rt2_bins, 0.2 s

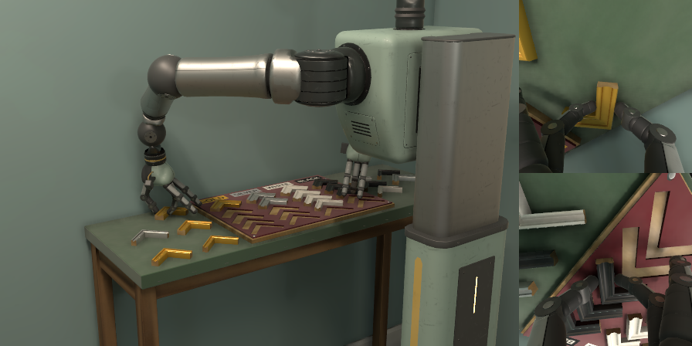R 455 -215 35, 5 12 -99, -70 71 5, 21, tips 0 -19 144, 23 87 141, 0 19 146, -23 89 140. L 643 341 23, 8 -12 -99, 72 70 -3, 22, tips 0 21 145, 23 -102 129, 0 -19 147, -23 -102 129. Base. Camera -981 1088 636, 80 -53 -28, -56 -83 -1

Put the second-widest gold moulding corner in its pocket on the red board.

0 128 128 129 128 128 128 198 128 126 128 128 128 128 128 129 128 128 128 128 128 128 128 128 128 128 244 128 118 123 128 132 132 128 143 120 128 132 131 128 128 128
